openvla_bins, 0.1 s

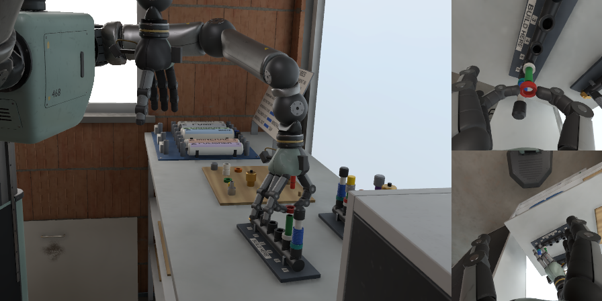R -149 -84 1074, -4 96 27, 20 -25 95, 126, tips 0 -75 145, 23 74 147, 0 74 147, -23 74 147. L 144 137 1174, 1 99 12, 84 -8 53, 23, tips 0 23 129, 23 -84 142, 0 -17 131, -23 -84 142. Base. Camera 573, 4 -96 -27

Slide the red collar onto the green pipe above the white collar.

128 128 128 128 128 128 255 128 128 128 128 128 128 128 128 128 128 128 128 128 131 129 128 128 128 15 128 128 128 128 128 128 128 128 128 128 128 128 128 128 128
